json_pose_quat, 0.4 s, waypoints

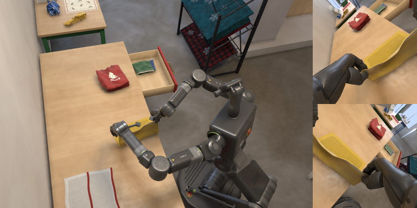R 451 180 896, -13 4 -99, 93 -34 -13, 0, tips 15 45 122, 21 57 125, 5 56 124, -12 52 122, -27 54 109. L 562 394 896, -8 5 -100, -84 53 10, 0, tips 15 -45 122, 21 -57 125, 4 -55 123, -13 -53 122, -28 -55 109. Base. Camera -83 1062 2383, 33 -53 -78, -81 -59 6
{"right": {"position": [0.451, 0.180, 0.896], "rotation": [0.055, -0.819, -0.570, 0.039], "gripper": 0.000, "thumb": [0.015, 0.045, 0.122], "index": [0.021, 0.057, 0.125], "middle": [0.005, 0.056, 0.124], "ring": [-0.012, 0.052, 0.122], "little": [-0.027, 0.054, 0.109]}, "left": {"position": [0.562, 0.394, 0.896], "rotation": [0.024, 0.480, -0.876, -0.041], "gripper": 0.000, "thumb": [0.015, -0.045, 0.122], "index": [0.021, -0.057, 0.125], "middle": [0.004, -0.055, 0.123], "ring": [-0.013, -0.053, 0.122], "little": [-0.028, -0.055, 0.109]}, "base": [0.000, 0.000, 0.000]}

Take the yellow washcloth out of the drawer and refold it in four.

{"right": {"position": [0.514, 0.152, 0.847], "rotation": [0.122, -0.819, -0.554, 0.082], "gripper": 0.001, "thumb": [0.017, 0.058, 0.116], "index": [0.020, 0.046, 0.121], "middle": [0.004, 0.053, 0.123], "ring": [-0.012, 0.053, 0.122], "little": [-0.027, 0.055, 0.109]}, "left": {"position": [0.628, 0.366, 0.846], "rotation": [0.062, 0.472, -0.872, -0.115], "thumb": [0.017, -0.059, 0.115], "index": [0.020, -0.046, 0.121], "middle": [0.004, -0.054, 0.123]}}
